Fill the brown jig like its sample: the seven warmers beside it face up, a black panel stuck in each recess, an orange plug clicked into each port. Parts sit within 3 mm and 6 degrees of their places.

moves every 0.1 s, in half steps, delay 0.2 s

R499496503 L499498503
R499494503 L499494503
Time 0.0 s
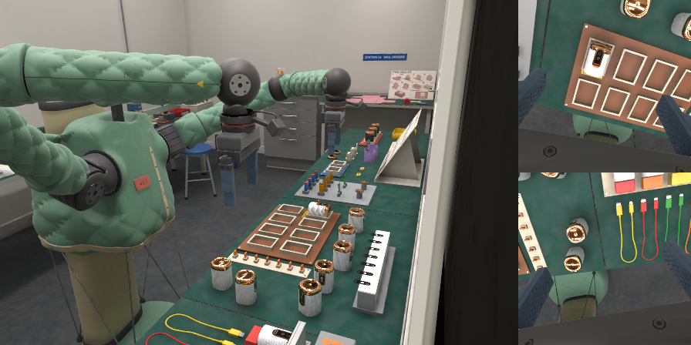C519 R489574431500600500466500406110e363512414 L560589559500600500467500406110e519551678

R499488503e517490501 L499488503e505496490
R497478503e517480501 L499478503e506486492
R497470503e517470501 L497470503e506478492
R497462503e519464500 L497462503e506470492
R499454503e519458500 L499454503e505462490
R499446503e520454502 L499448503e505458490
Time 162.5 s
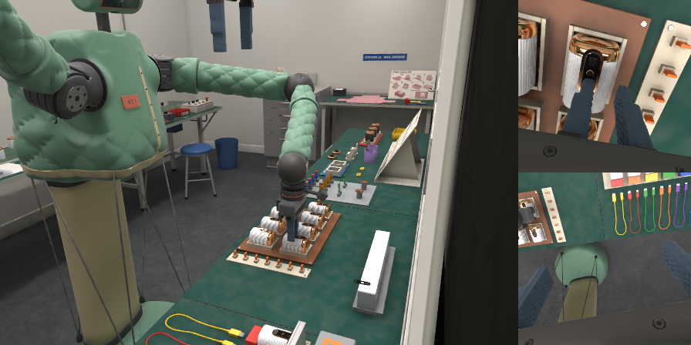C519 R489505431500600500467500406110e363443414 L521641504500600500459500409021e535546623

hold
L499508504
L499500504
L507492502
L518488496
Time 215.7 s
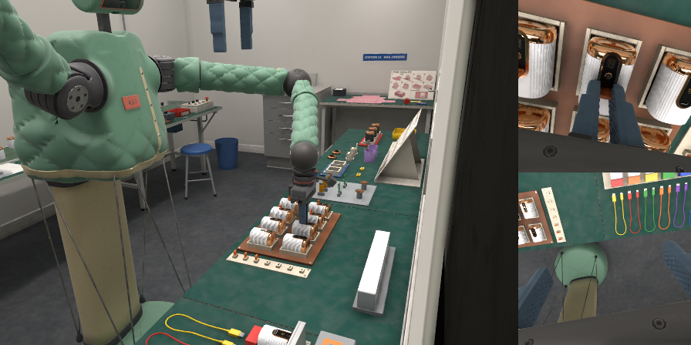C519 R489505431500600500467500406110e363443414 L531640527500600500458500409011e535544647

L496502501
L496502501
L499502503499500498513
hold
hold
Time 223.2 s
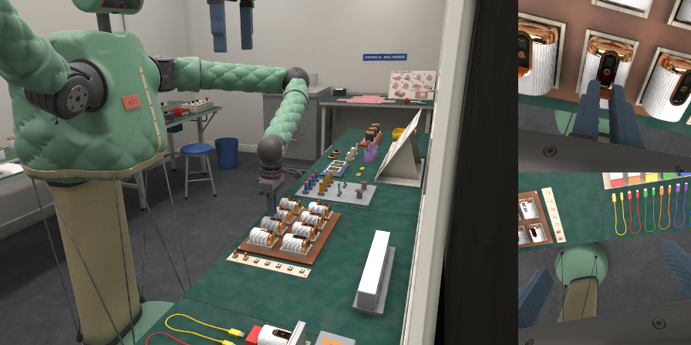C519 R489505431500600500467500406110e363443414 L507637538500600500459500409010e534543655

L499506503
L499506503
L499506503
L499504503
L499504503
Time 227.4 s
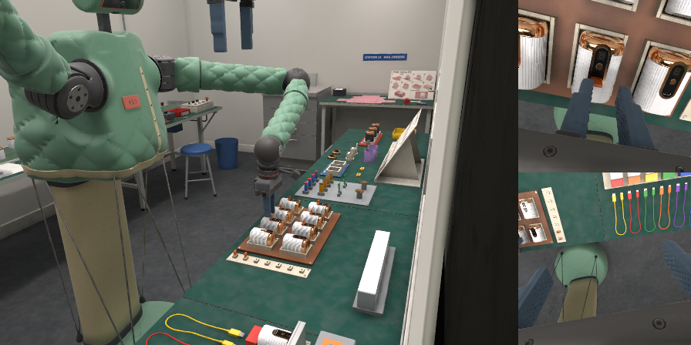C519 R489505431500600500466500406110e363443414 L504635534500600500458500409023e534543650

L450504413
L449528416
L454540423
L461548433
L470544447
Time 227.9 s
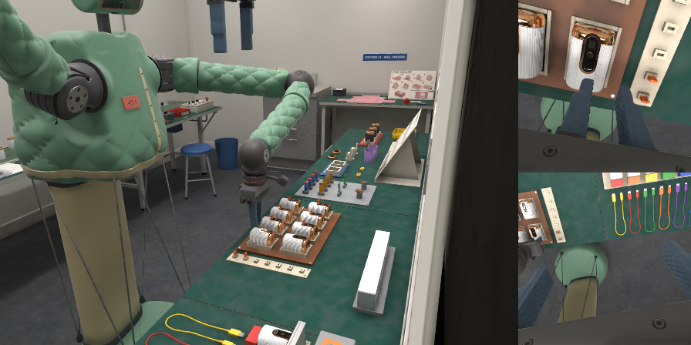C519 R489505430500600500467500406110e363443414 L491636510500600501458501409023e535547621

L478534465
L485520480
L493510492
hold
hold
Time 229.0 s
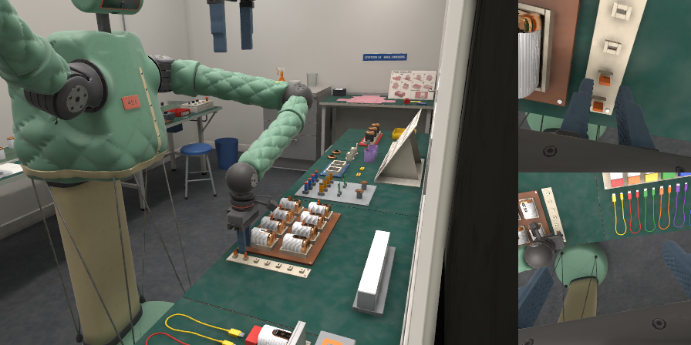C519 R489505431500600500466500406110e363443414 L485646499500600500458500409023e532554610

L499520503
L499518503
L499514503
L499508503
hold
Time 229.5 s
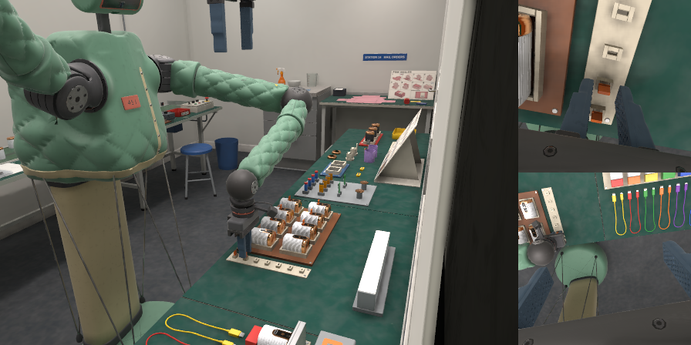C519 R489505431500600500467500406110e363443414 L485651499500600500458500409023e531557610

hold
L499496503500500500476
hold
hold
L498498501
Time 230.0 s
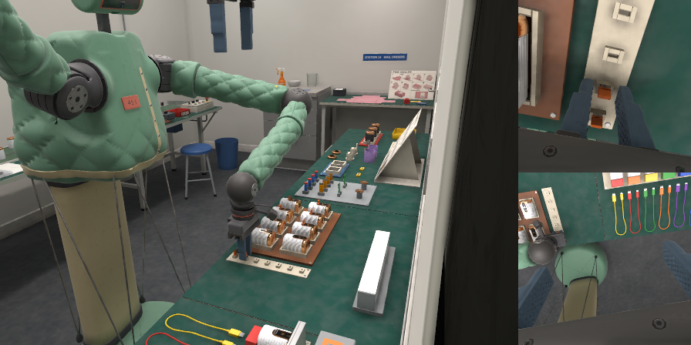C519 R489505431500600500467500406110e363443414 L485652499500600500458500409023e531558610

hold
hold
L499488503
L499476503
L501458502
L506446504
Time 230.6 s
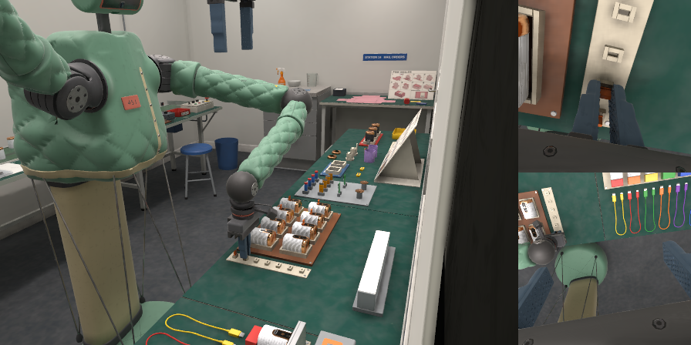C519 R489505431500600500467500406110e363443414 L485650499500600500458500409011e531556610

L521442508
L542448512
L567462518
L585480521
L598490523
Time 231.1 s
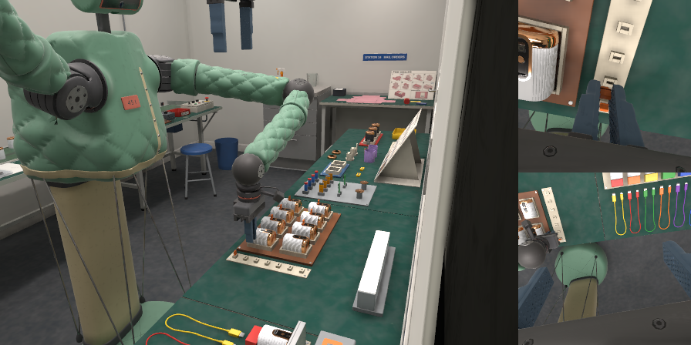C519 R489505431500600500467500406110e363443414 L492639500500600500458500409011e533550613

L600494524
L594494524497498499500
L580494520e502490520
L555496514e501496508
L532496508
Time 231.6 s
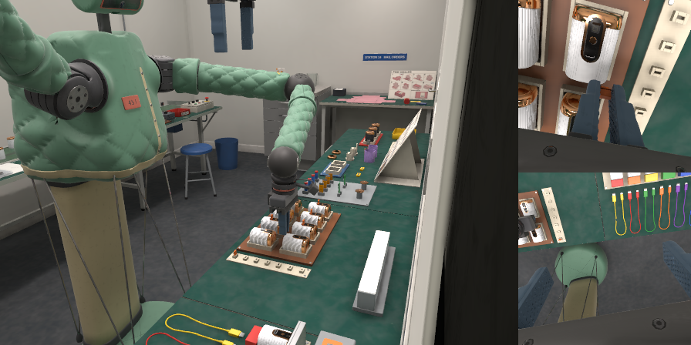C519 R489505431500600500467500406110e363443414 L517637506500600499459499409011e535546625

L515498506
hold
hold
L499496503
hold
hold
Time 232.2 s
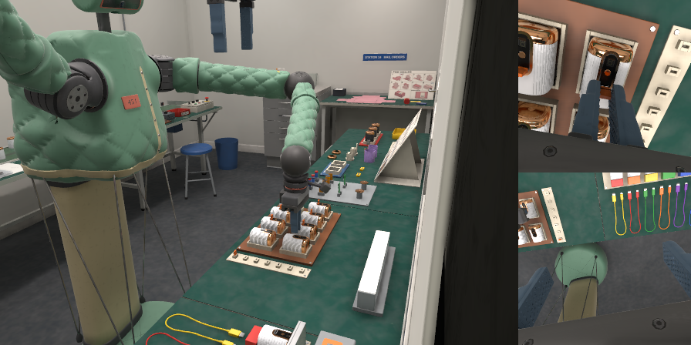C519 R489505431500600500467500406110e363443414 L523637507500600499459499409011e535544628

L495500504
L493504504
L495508504
L496508501500502500500
L496508501
L497506503
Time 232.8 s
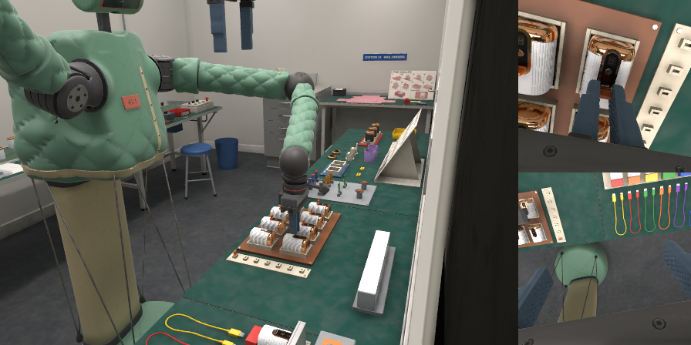C519 R489505431500600500467500406110e363443414 L523638507500600499459500409011e535545628

L499504503
L499504503
L499504503
L499504503
hold
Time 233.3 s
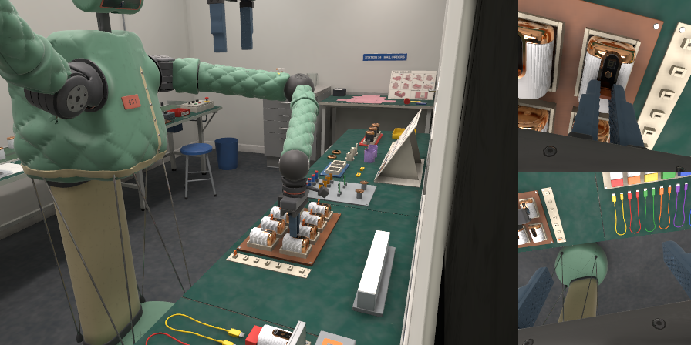C519 R489505431500600500467500406110e363443414 L522640507500600500458500409011e535546628

hold
L499508503
L499514503
L499520503
L499522503
L499524503
L499522503
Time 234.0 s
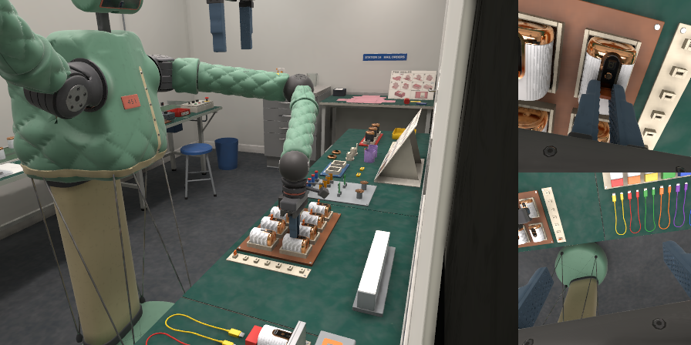C519 R489505431500600500467500406110e363443414 L522641507500600500458500409011e535547627

L497514503
L497504503
L497496503
L497490503
L497488503500500500500
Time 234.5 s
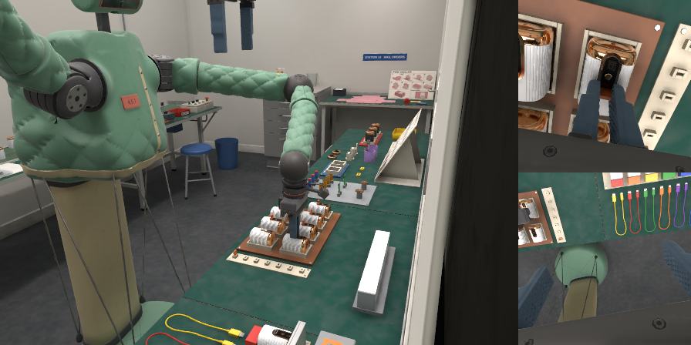C519 R489505431500600500466500406110e363443414 L523641507500600500458500409011e535547627

L497490503
hold
hold
hold
L499500503
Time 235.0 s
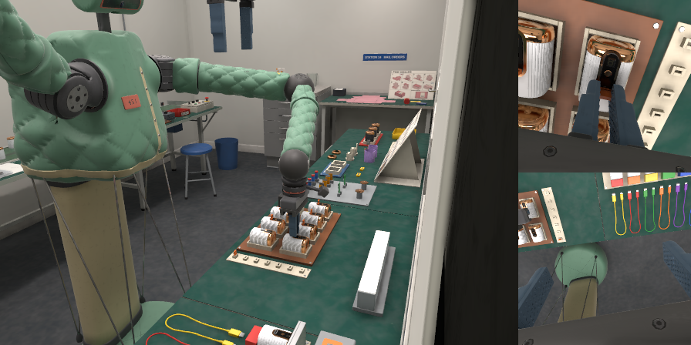C519 R489505431500600500467500406110e363443414 L522640507500600500458500409011e535546628

L499504503
L499504503
L499504503500500500513
hold
L499504503
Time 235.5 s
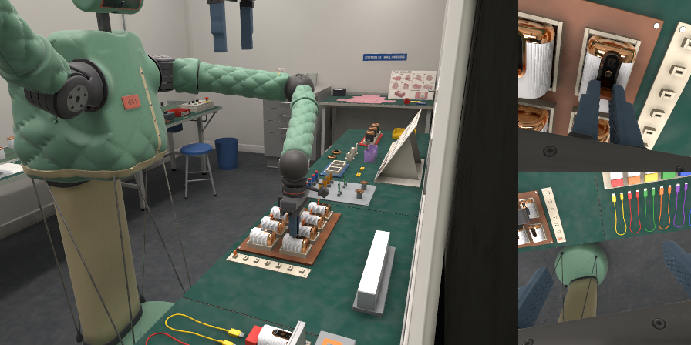C519 R489505431500600500467500406110e363443414 L522640507500600500458500409011e535547628

hold
hold
hold
hold
L499488503
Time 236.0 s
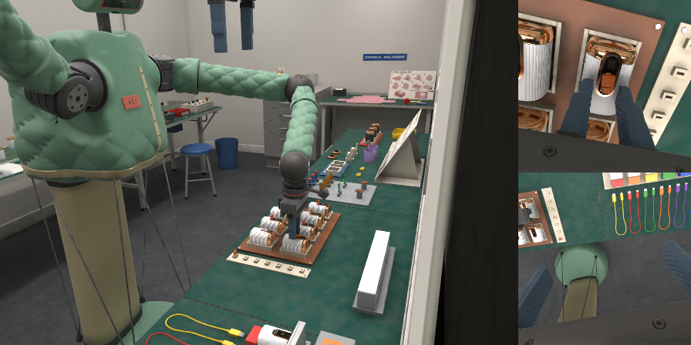C519 R489505431500600500467500406110e363443414 L522641507500600500458500409024e535547627

L497476503
L488464502
L470460499
L446464497
L424478493
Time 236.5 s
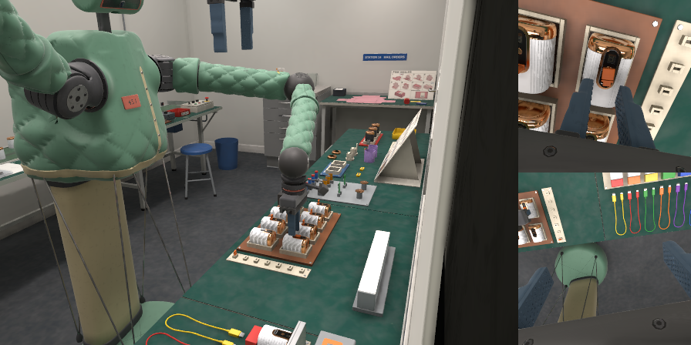C519 R489505431500600500467500406110e363443414 L521637507500600500458500409024e535545628

L405498491
L394516492e494522456
L390530492e491528448
L396536492
L405540493
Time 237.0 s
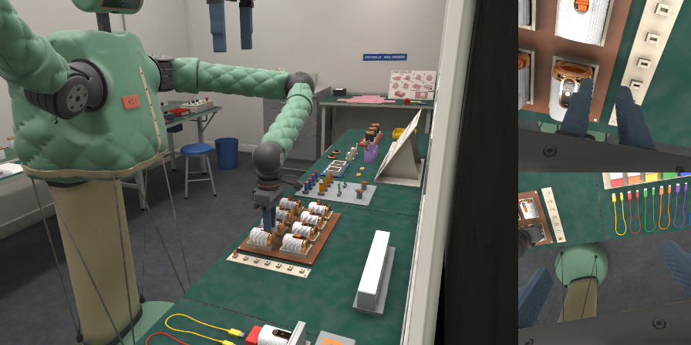C519 R489505431500600500466500406110e363443414 L498635505500600500458500409024e534546620

L420538495
L448526496
L464518499
L484508501
hold
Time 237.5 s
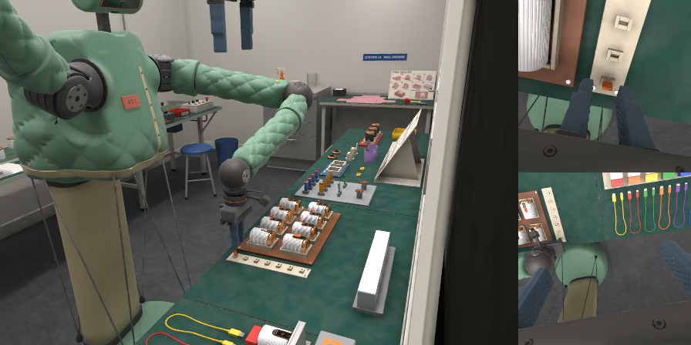C519 R489505431500600500467500406110e363443414 L479644503500600500458500409024e532553611

hold
L499502503
L499508503
L499516503
L499518503
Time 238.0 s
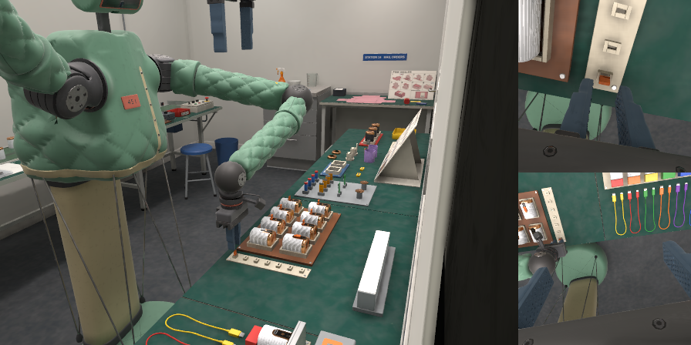C519 R489505431500600500467500406110e363443414 L477646503500600500458500409024e532554610

L499520503
L501518502
L500514500
L498506501
hold
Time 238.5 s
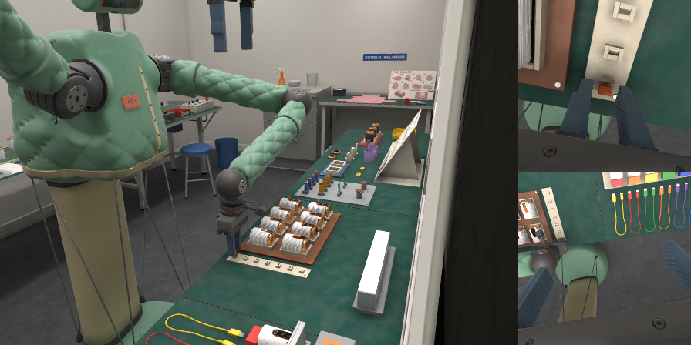C519 R489505431500600500467500406110e363443414 L477651503500600500458500409024e531558610

L499498503
L499498503500498500476
hold
L499498503500500500500
hold
hold
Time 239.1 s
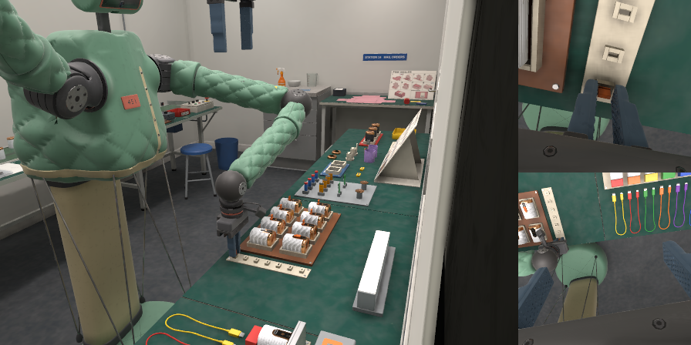C519 R489505431500600500467500406110e363443414 L477652503500600500459500409011e531558610

hold
L499490503
L499478503
L501458504
L504444505
L515440514
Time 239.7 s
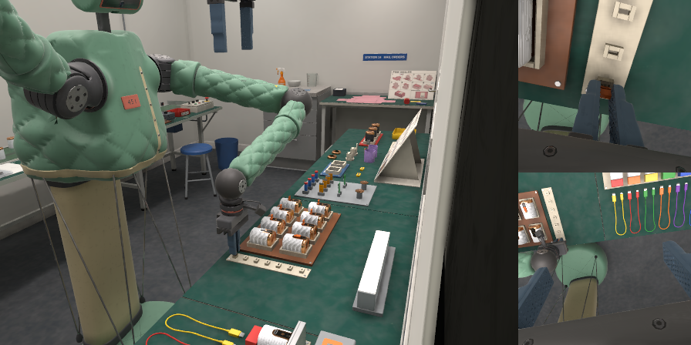C519 R489505431500600500467500406110e363443414 L477650503500600500459500409010e531557610

L530448528
L554462543
L566478554
L569488555
L562494549
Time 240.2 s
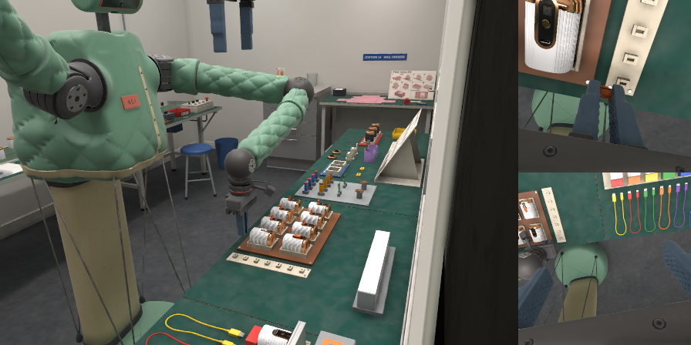C519 R489505431500600500467500406110e363443414 L486638509500600500459500409010e534549619

L543496534
L526496521
L512496511
L502498506
hold
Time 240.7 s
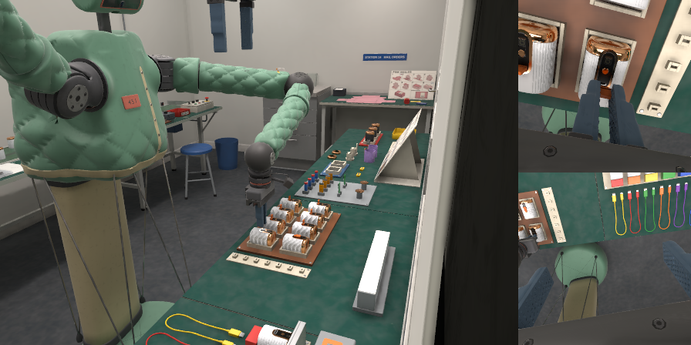C519 R489505431500600500466500406110e363443414 L498636518500600500459500409010e535545634

hold
L497500503
L493504504
L493508504
L494508502
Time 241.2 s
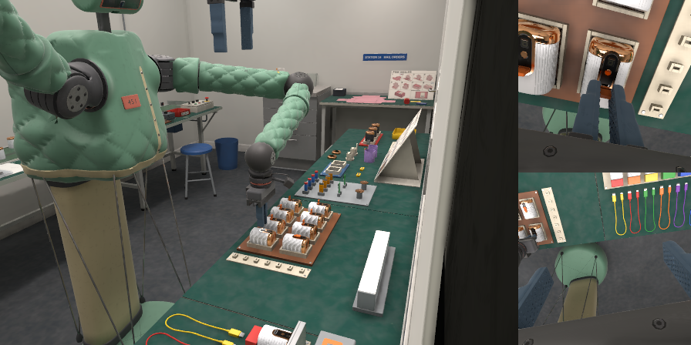C519 R489505431500600500467500406110e363443414 L498637519500600500459500409010e535546634

L496508501
L499506503
L499506503
L499504503
L499504503e499504492
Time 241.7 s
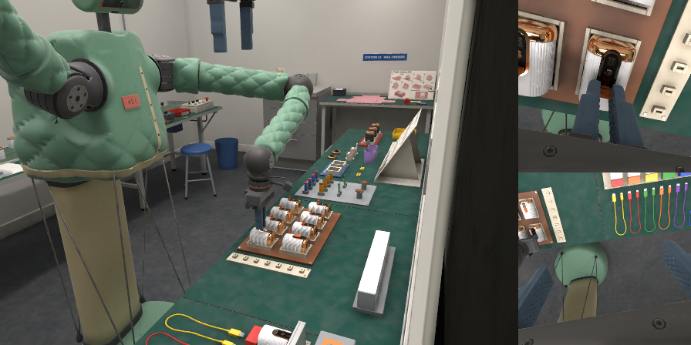C519 R489505431500600500467500406110e363443414 L498639519500600500459500409010e535547634

L499504503e501502496
Le500502494
hold
hold
L499508503
